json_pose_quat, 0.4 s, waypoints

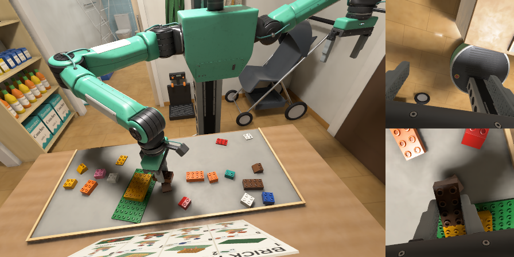R 591 -321 85, 1 1 -100, 94 -34 0, 30. L 398 369 320, 0 0 -100, 0 -100 0, 110. Base. Camera 954 -251 567, -76 9 -65, 17 98 -7
{"right": {"position": [0.591, -0.321, 0.085], "rotation": [0.002, -0.818, -0.575, -0.007], "gripper": 0.030}, "left": {"position": [0.398, 0.369, 0.320], "rotation": [0.001, 1.000, 0.000, -0.001], "gripper": 0.110}, "base": [0.000, 0.000, 0.000]}

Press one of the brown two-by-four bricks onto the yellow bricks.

{"right": {"position": [0.553, -0.397, 0.082], "rotation": [0.005, -0.818, -0.575, -0.005], "gripper": 0.018}, "left": {"rotation": [0.000, 1.000, 0.000, 0.000]}, "base": [0.000, 0.000, -0.001]}
